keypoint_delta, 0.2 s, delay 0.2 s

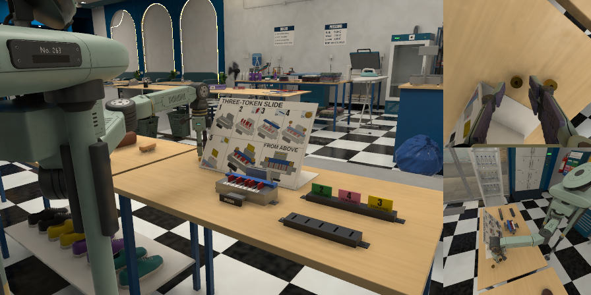R -95 366 1337, 1 100 0, 9 0 100, 44. Base. Camera 415, -1 26 97, 100 3 0

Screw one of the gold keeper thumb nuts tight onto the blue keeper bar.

R502505500496499505499499495 B500500500
